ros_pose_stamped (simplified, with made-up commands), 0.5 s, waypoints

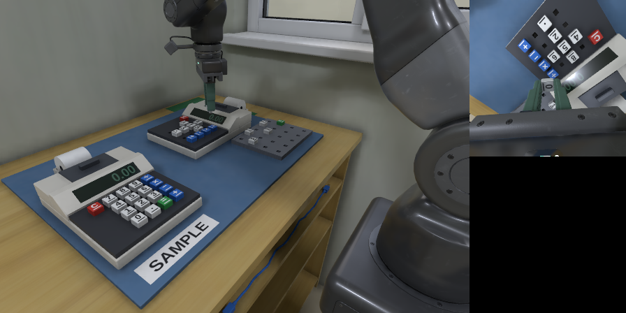R 605 -106 125, -1 0 -100, 81 -59 0, 19. Base. Camera 113 409 377, 54 -68 -50, -78 -62 1
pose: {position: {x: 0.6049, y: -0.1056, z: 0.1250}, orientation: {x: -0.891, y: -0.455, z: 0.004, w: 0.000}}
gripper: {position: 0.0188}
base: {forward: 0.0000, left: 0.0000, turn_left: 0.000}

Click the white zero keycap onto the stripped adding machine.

pose: {position: {x: 0.6752, y: -0.0494, z: 0.1250}, orientation: {x: -0.991, y: -0.131, z: 0.002, w: 0.002}}
gripper: {position: 0.0000}
base: {forward: -0.0002, left: 0.0000, turn_left: 0.000}
